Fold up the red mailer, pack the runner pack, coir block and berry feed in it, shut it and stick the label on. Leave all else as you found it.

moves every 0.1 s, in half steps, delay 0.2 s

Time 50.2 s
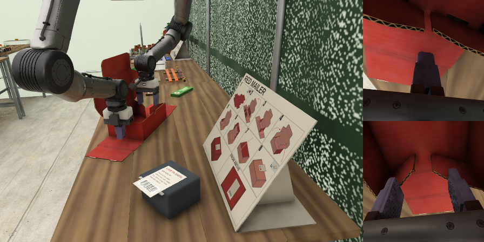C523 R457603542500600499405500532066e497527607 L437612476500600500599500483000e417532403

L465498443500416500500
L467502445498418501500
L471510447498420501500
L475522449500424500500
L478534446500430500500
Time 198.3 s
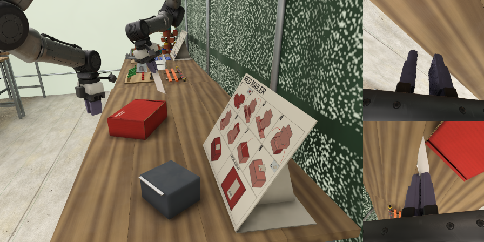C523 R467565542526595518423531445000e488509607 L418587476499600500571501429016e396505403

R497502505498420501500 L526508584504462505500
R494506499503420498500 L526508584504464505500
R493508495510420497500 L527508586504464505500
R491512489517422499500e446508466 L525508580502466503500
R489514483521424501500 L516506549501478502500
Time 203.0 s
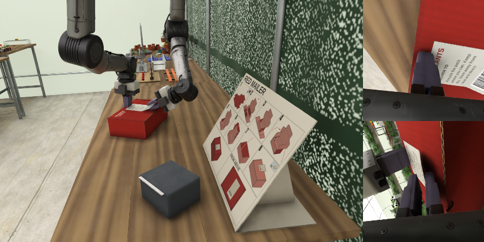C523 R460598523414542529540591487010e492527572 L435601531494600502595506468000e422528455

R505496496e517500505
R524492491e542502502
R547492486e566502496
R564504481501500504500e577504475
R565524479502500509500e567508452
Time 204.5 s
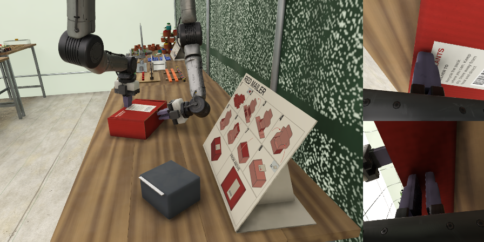C523 R470608519408526531525597492011e507530553 L435601531493600502595507468000e423528455

L531506488
L548508483
L550508483
L549508482
L549508482
L551508480
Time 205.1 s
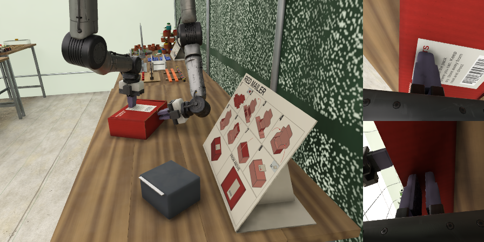C523 R471608519408526530525597492010e507530553 L441601529492600503594508468000e426528453

L548508483e518504494
L552508479
L548508480
L548508480
L548508480
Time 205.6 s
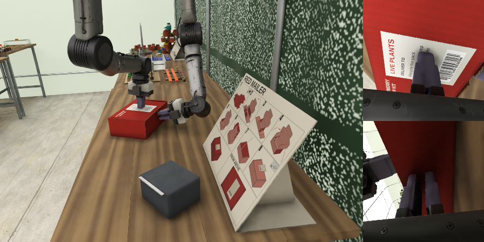C523 R471608519408526530525597492010e507530553 L452601526492600503594508468000e431529451

L534506486
L519506492
hold
hold
R496500501498500501540 L508482497499500498540
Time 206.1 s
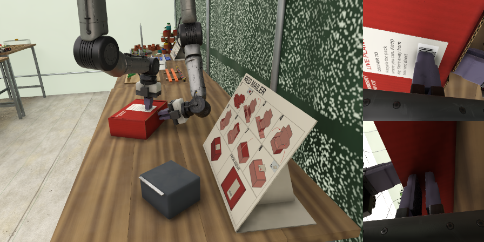C523 R471608519408526531525597492010e507530553 L459601523492600503595508468000e435530449

R496500501498500501540 L504458492499500498540
R497500500500500500540 L482440471500500500540
R502498499500500500540 L460436445500500500540
R521492491500500500540 L447432427500500500540
R542486485500500500536 L444430422500500500540
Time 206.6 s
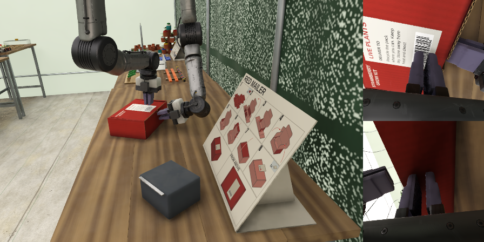C523 R470608520408526530524597492015e507530553 L459594521493600502595507468010e433530445

R553476484500500497500e543494512 L443430421500500500532e440474415
R546462484498500494500 L445436424
R537442489496500488500 L462458451
R528422493495500484500
R526410495495500481500 L500498500
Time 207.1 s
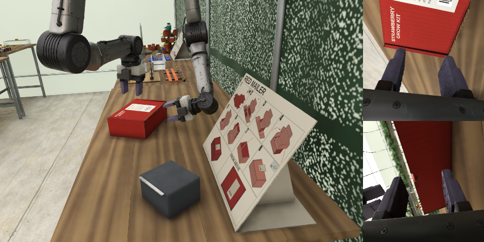C523 R479603516409528530527596491056e514529556 L445577502493600503595507468055e420525424

R523414494494500482500e538478562
R515444493e534484534
Re517492512
R499498498500500500500
hold
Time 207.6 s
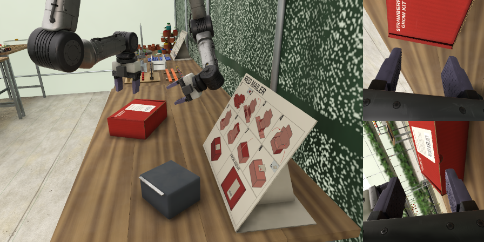C523 R486584514414542529540591486060e522525572 L444575499493600503595507468060e419523422

hold
hold
hold
hold
hold
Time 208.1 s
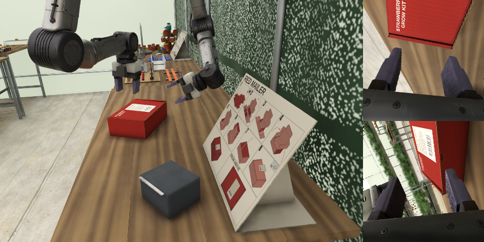C523 R486583514414542529540591486060e522525572 L444575499493600502595507468060e419523422

hold
hold
hold
hold
hold
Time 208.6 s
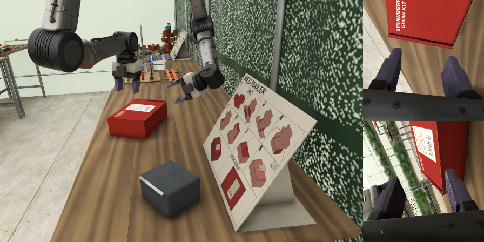C523 R486583514414542529540591486060e522525572 L444575499493600502595507468060e419523422

done
